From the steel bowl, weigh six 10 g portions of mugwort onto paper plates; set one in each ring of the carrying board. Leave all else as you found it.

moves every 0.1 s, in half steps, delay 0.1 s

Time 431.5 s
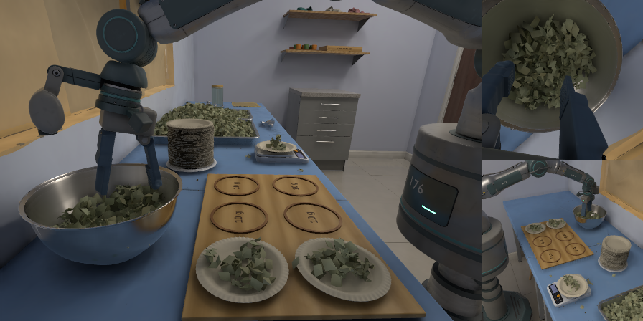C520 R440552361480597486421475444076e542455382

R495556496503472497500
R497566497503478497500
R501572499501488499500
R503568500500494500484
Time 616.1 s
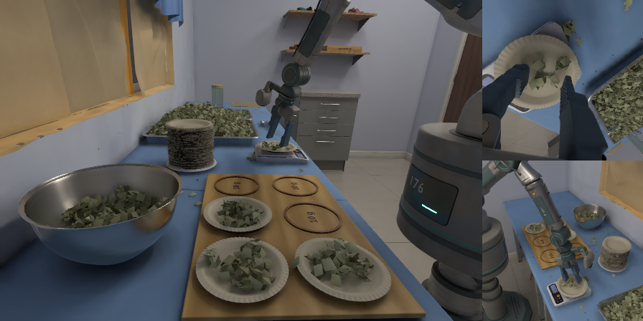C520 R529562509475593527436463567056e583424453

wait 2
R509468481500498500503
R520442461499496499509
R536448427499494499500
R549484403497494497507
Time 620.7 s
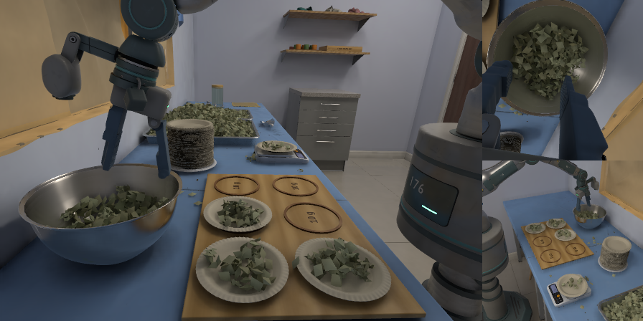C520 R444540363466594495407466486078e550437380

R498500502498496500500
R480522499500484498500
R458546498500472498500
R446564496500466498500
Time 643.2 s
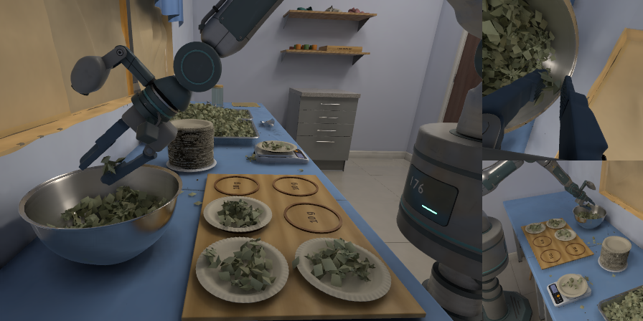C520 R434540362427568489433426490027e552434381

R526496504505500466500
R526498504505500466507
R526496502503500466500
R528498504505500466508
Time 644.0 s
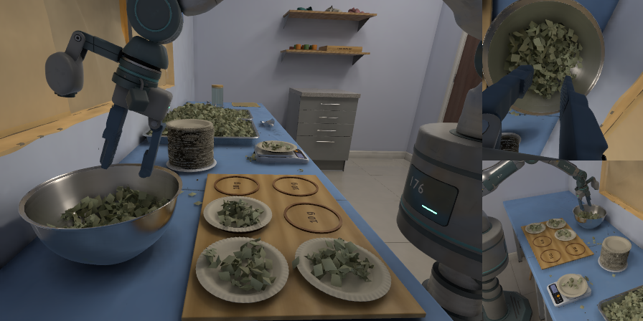C520 R443540363465593495408464486050e551436381

hold
hold
R485504490497488508506
R469512479496474514513
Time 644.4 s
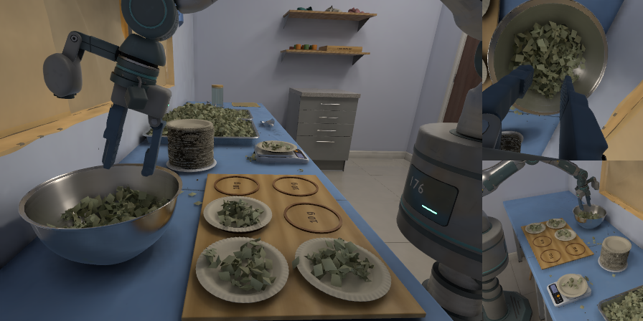C520 R444540363466594495407466486050e550437380

R460520473495466517500
R461518473494466519518
R463516470492466519500
R462516469491468518508
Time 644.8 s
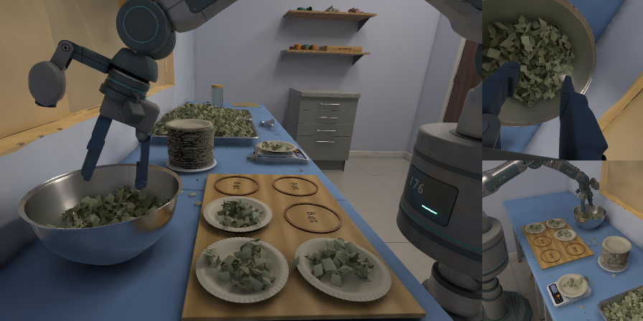C520 R436544358458589483417455467069e548442381

R461518468490468518500
R461520470488466519505
R466532471488466516500
R470546473489470514500
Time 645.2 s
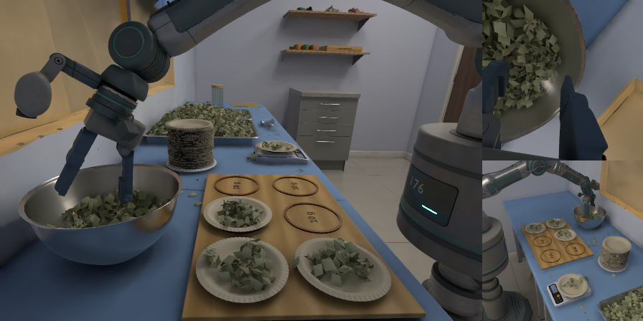C520 R428548352454583468432444453082e544451383

R481562481493480510500
R492568491495492506500
R501572498497498503500
R503566500499500502484
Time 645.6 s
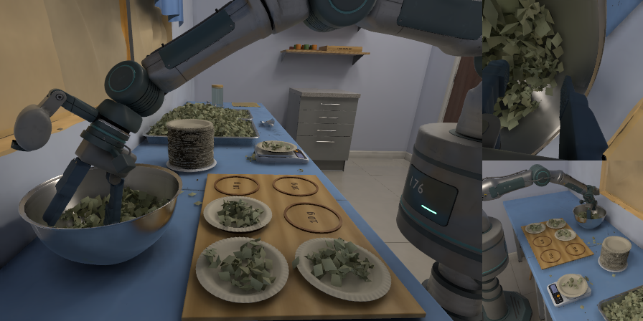C520 R424561348454579459441439448082e539467384

R505546504
R507522504499500501467
R509512505
R510514506500500500466
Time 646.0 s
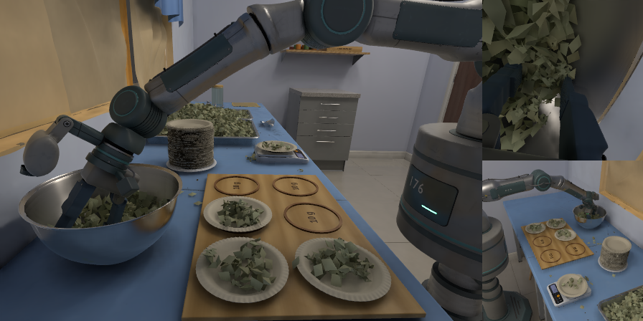C520 R424569349454579459441438448054e538474384

R513518509
R516518512500500500480
R518518513
R516518512
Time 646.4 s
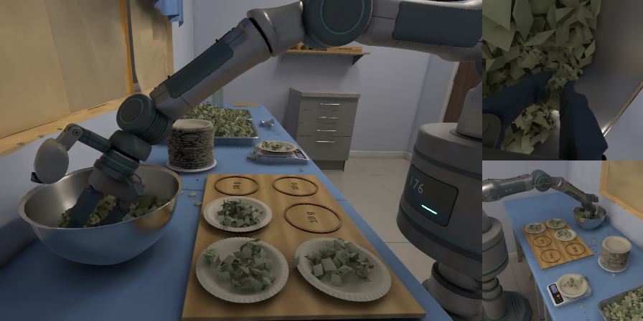C520 R426573351454579459441439448016e538474385

hold
hold
hold
R504494501
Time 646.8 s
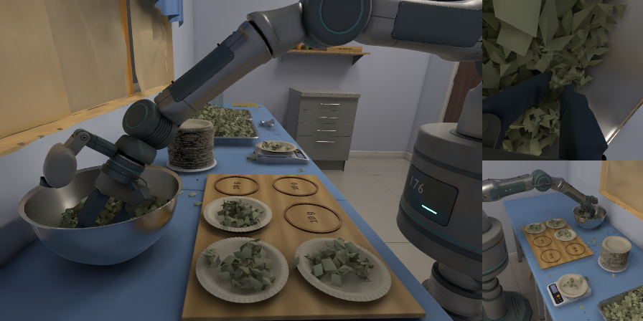C520 R428575352454579459441438448015e538474386

R503470500
R503442500
R503422500
R504424501500502500500
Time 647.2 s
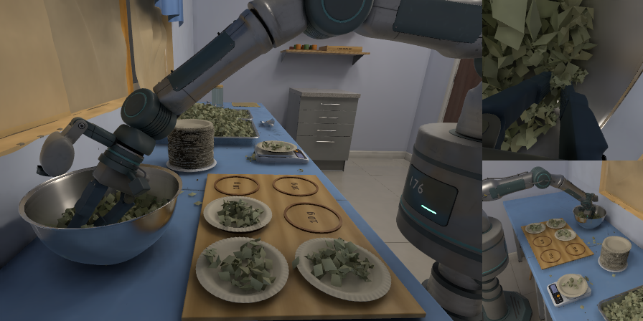C520 R428569352454579459441439448015e539469386

R506438508506514500500
R508456515511528499500
R510464519513536503500
R509466522511536508500
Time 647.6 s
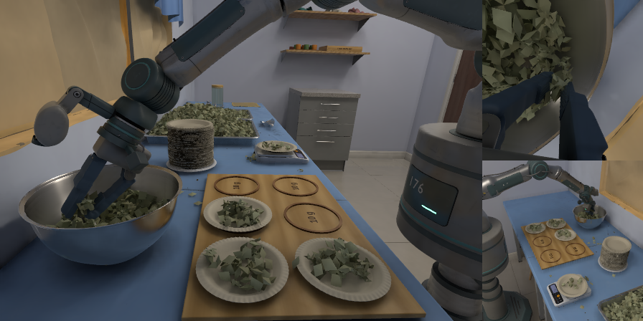C520 R429558354450580469435441453015e542457384

R509462520507534512500
R510462519503532515500
R508462520498528517500
R509464519495526517500
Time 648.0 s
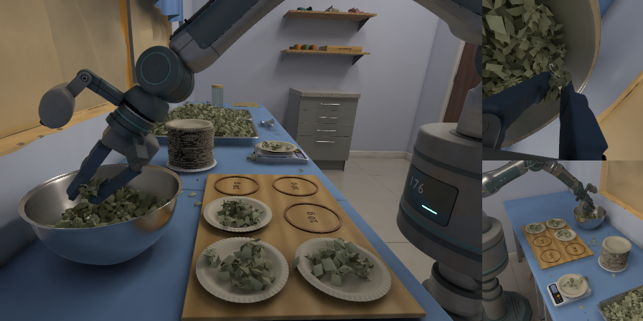C520 R430551357437576484431436466015e546446380

R510462519491524520500
R511462518487522521500
R512462519482518522500
R510464519479514520500
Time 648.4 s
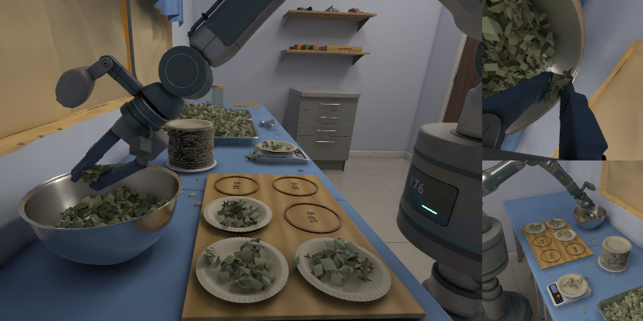C520 R431543360425566490436425482015e550439379

R506476511485508514500
R503488505
hold
hold
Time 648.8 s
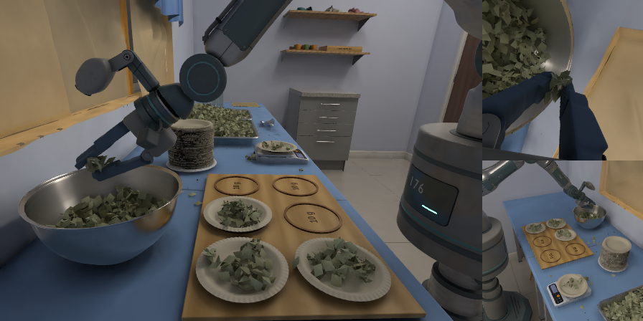C520 R432540362420559488442419491015e551435381

hold
hold
R502496500500500500504
hold
hold
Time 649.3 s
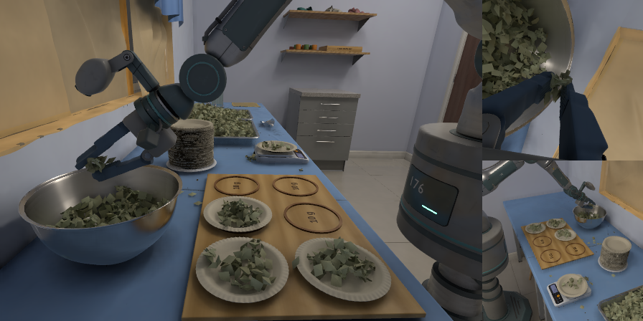C520 R432540362420559488442419491015e551435381

hold
R502498500500500500494
hold
hold
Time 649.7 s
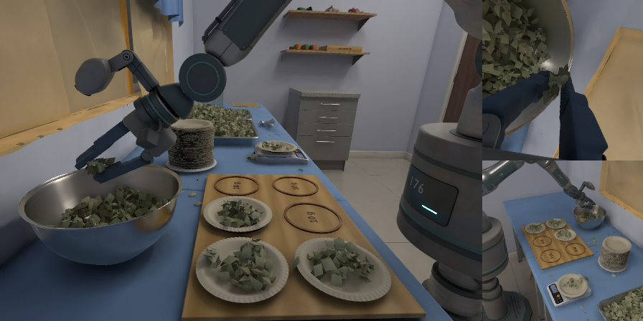C520 R432540362420559488442419491019e551435381

hold
hold
hold
hold
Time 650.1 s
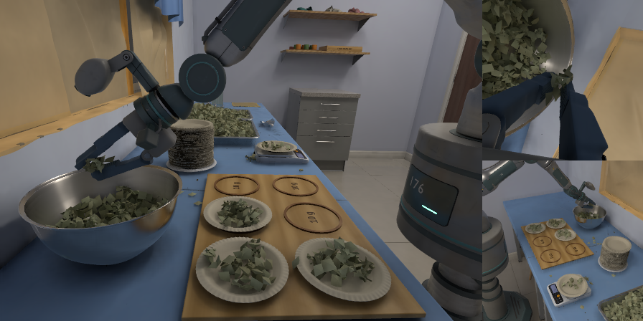C520 R432540362420559488442419491013e551435381

hold
hold
hold
hold
hold
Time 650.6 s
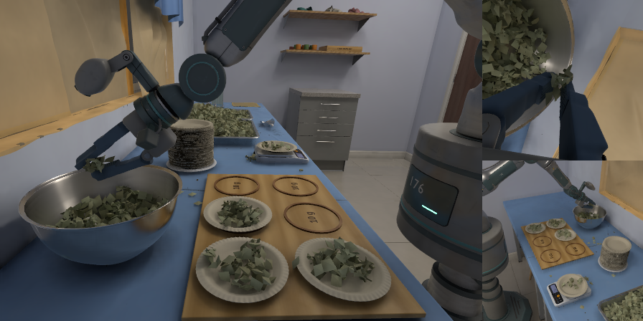C520 R432540362420559488442419491013e551435381

hold
hold
hold
hold
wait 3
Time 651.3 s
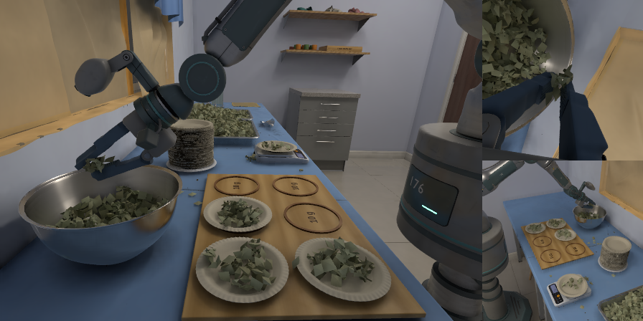C520 R432540362420559488442419491013e551435381

hold
hold
hold
hold
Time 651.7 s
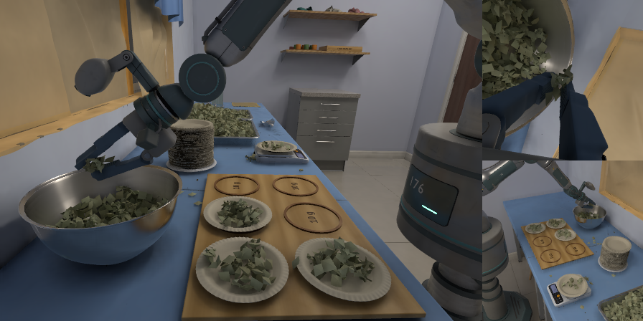C520 R432540362420559488442419491013e551435381

R502496502500500500511
hold
hold
hold
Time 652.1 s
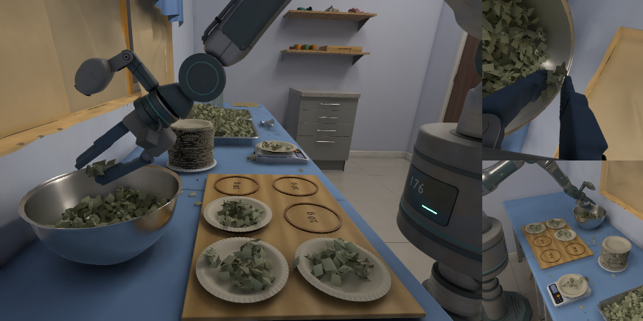C520 R432540362420559488442419491024e551435381

hold
hold
R502498500500500500490
hold
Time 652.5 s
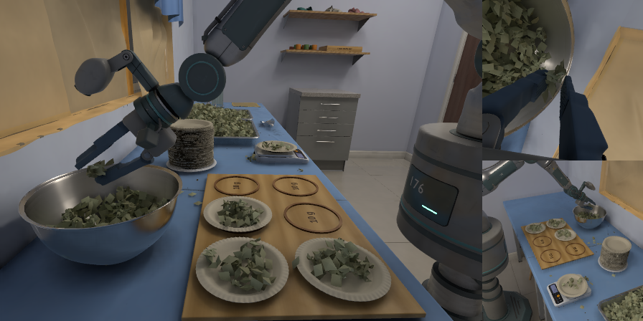C520 R432540362420559488442419491024e551435381

hold
hold
R504496501
hold
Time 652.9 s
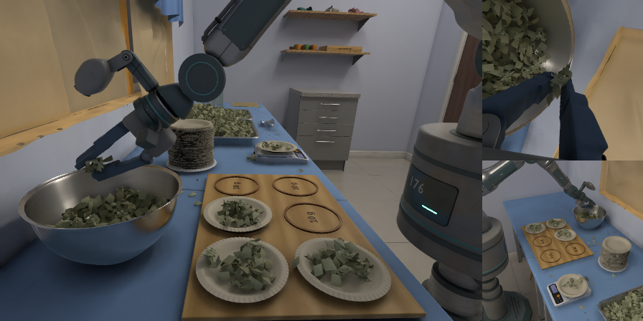C520 R432540362420559488442419491014e551435381

R502496500
hold
hold
hold
R519518466
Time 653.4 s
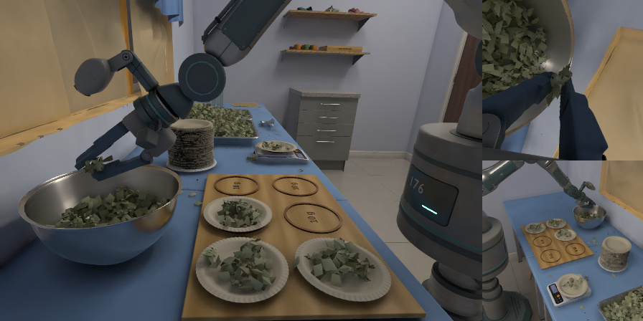C520 R432540362420559488442419491014e551435381

R532536448
R520534515
R496510594
R498498544
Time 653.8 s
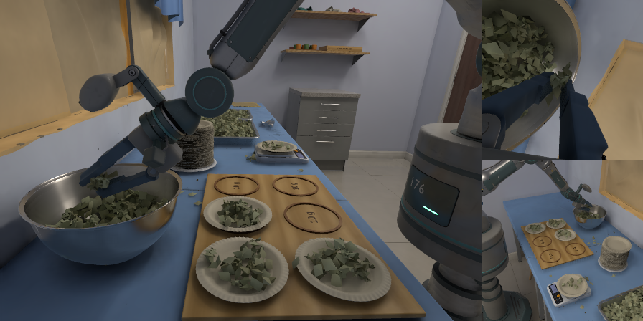C520 R435545361420559489442419491014e551437378

R511496435
R508496459
R490494569
R480476578
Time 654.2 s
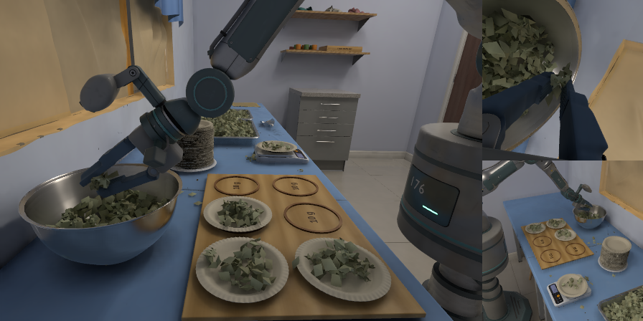C520 R435545360420559489442419491014e551437378

R483458490
R494462441
R499482465
hold
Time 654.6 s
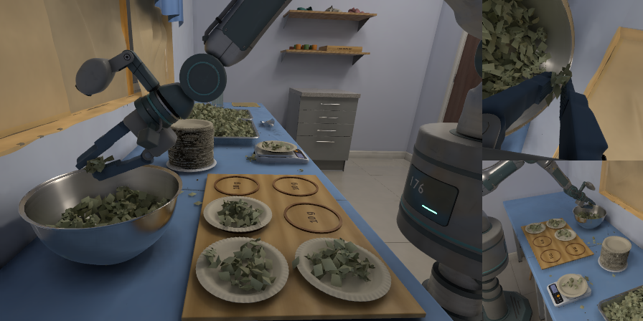C520 R432540361420559488442419491014e551435381

hold
hold
hold
hold
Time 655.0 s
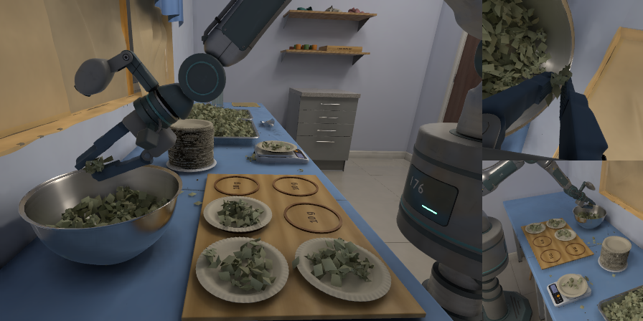C520 R432540362420559488442419491014e551435381

R504494513
R505490525500504500500
R508486546500506502500
R510482558500508502500
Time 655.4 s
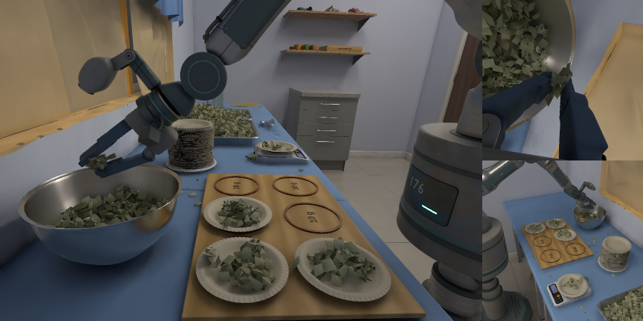C520 R432539365420559489441419492014e552434382

R513480578500510500500
R515474588500512500500
R520476594500514500500
R522474594500514500500
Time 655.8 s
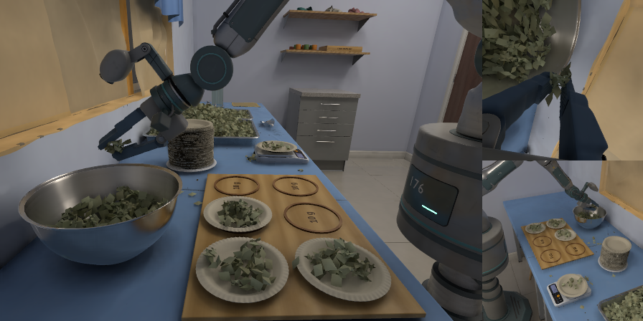C520 R434535380419559495442419496014e553430388

R524476593500514500500
R524474593500514500500
R528478592500514500500
R530478591500514500500
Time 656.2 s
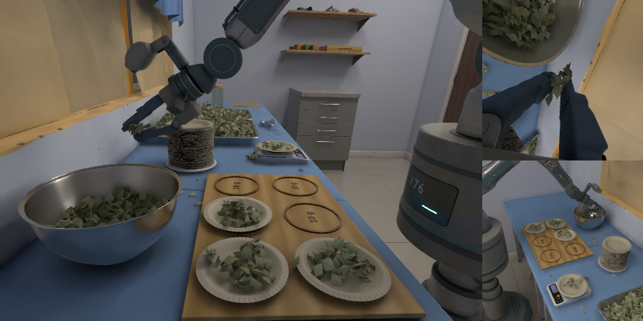C520 R439531399419558502442419502014e557425395

R534482592500514498500
R537484592502514500500
R539488591502514500500
R540492588500514500500
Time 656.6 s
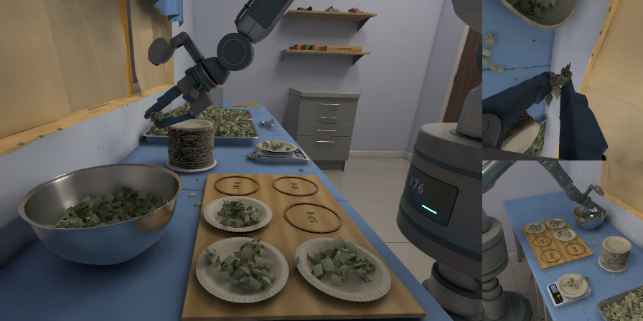C520 R445528417420559510442419507014e561420403

R543492589500516500500
R545496588500516500500
R547498585502514500500
R549498583502514500500
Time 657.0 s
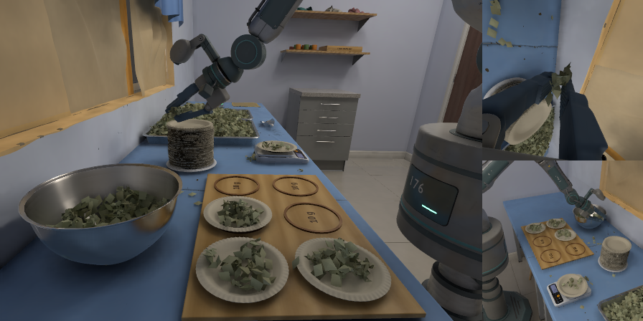C520 R453527435421559517443419513014e565417410

R553498584500516500500
R555496583500516500500
R557496579500516500500
R559496578502516499500
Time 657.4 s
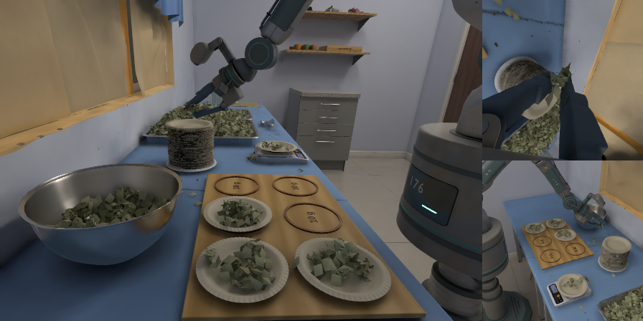C520 R463527452423559525445419519014e569415417

R561498576502516499500
R563498574502516499500
R565496573500516500500
R567496571500516500500
